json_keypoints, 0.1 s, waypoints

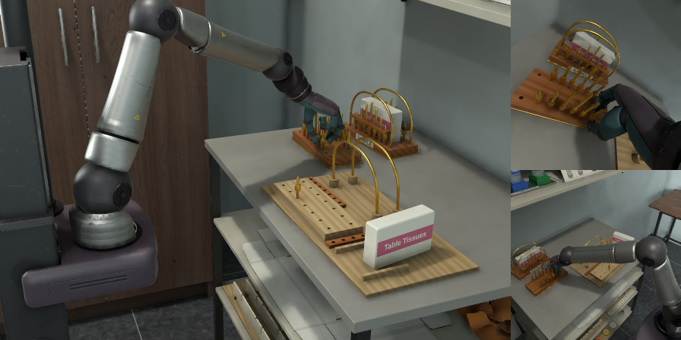R 632 202 59, 6 1 -100, 98 -17 6, 21, tips 15 29 124, 24 65 125, 6 65 126, -10 41 60, -22 40 54. Base. Camera -50 -1225 668, 30 86 -41, 94 -33 0
{"arm": {"points": [624.7, 201.1, 179.2, 611.5, 206.1, 58.3, 651.9, 198.9, 60.5], "thumb": [15.5, 28.7, 124.3], "index": [23.9, 64.8, 125.4], "middle": [6.4, 64.9, 125.5], "ring": [-9.8, 40.7, 60.5], "little": [-21.8, 40.3, 54.4]}, "base": [0.0, 0.0, 0.000]}

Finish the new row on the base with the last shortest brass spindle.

{"arm": {"points": [626.2, 201.6, 179.3, 611.5, 206.1, 58.5, 651.8, 199.0, 60.3], "thumb": [15.6, 28.6, 124.3], "index": [23.6, 65.2, 125.4], "middle": [6.5, 63.9, 125.5], "ring": [-9.9, 40.5, 63.7], "little": [-21.8, 40.2, 57.4]}, "base": [0.1, 0.3, 0.000]}
